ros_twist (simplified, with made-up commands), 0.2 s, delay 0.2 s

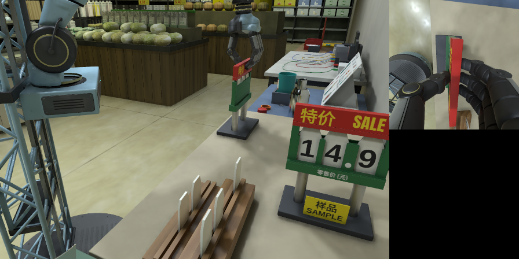R 718 21 263, 8 -8 -99, 74 -66 11, 10, tips 0 -17 175, 30 16 177, 0 16 177, -30 16 178. Camera 228 -975 466, 25 88 -40, 96 -28 0

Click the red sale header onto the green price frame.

twist: {linear: {x: 0.000, y: 0.000, z: -0.013}, angular: {x: 0.00, y: 0.00, z: 0.00}}
gripper: {position: 0.000}
thumb: {thumb_x: 0.000, thumb_y: 0.000, thumb_z: 0.000}
index: {index_x: 0.000, index_y: 0.000, index_z: 0.000}
middle: {middle_x: 0.000, middle_y: 0.000, middle_z: 0.000}
ring: {ring_x: 0.000, ring_y: 0.000, ring_z: 0.000}
